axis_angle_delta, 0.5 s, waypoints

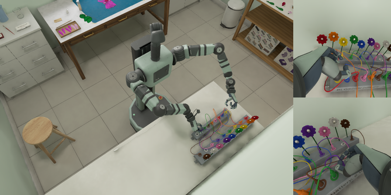R 606 53 68, 65 58 -49, 63 -77 -7, 0, tips 15 30 90, 16 44 92, 5 37 56, -8 35 49. L 594 314 134, 22 -84 -50, -97 -26 1, 13, tips 15 -22 91, 15 -57 92, 5 -37 62, -8 -34 55. Base. Camera 848 -602 1570, -42 27 -86, 58 81 -3

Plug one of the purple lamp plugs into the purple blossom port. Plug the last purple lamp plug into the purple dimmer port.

right position: -0.3 -0.3 -0.3; rotation: -0.50 -0.77 0.39 0.1; gripper: 0.0; thumb: 0.1 0.4 -0.2; index: 0.0 -0.3 -0.2; middle: 0.0 0.1 0.0; ring: 0.0 -0.1 0.0
left gripper: 1.3; thumb: 0.0 0.0 0.0; index: 0.0 0.0 0.0; middle: 0.0 0.0 -0.1; ring: 0.0 0.0 -0.1
base: 0.0 0.0 0.0
